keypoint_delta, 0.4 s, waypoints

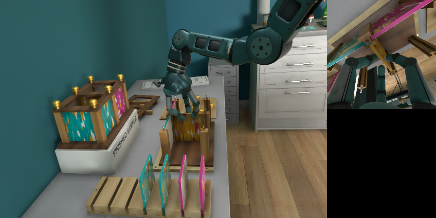R 39 398 839, 23 97 2, 92 -22 32, 25, tips 0 -21 153, 18 10 152, -18 11 152. Base. Camera 525, -4 40 91, 99 11 0

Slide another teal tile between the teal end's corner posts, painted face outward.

R484458443489500493493503508t500498500i501501501m499501501
